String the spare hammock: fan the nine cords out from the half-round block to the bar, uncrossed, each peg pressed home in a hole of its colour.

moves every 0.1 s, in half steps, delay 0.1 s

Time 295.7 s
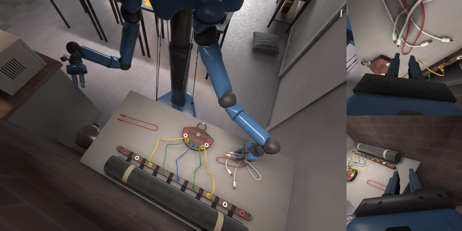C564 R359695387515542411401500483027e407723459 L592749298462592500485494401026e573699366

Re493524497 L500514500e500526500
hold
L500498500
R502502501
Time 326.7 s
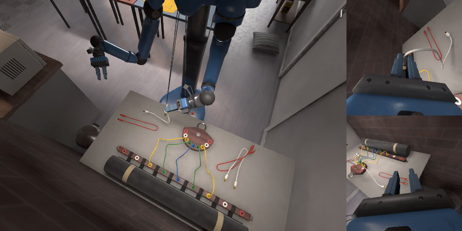C564 R387699406515542411401500484027e434728478 L488700350408537490530587540014e557730413

L567576470545478502500
L560580471547478503500
L553584473547480503500
L547586477547480503500
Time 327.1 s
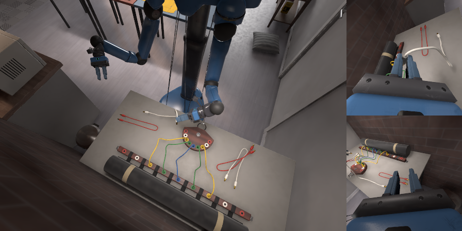C564 R387699406515542411401500484027e434728478 L503717343408539489520567571014e563732419

L537584479547480503500
L531582483546482500500
L526576485541484500500
L523570488537486501500
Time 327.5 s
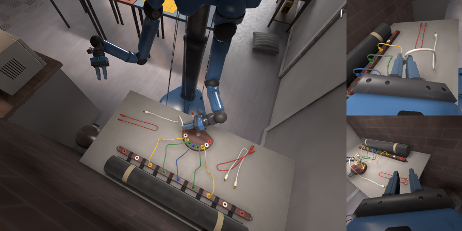C564 R387699406515542411401500484027e434728478 L511736339409541490507538592014e565733422

L519562491532488501500
L517554492530488502500
L513548495526490500500
L511540496522494501500
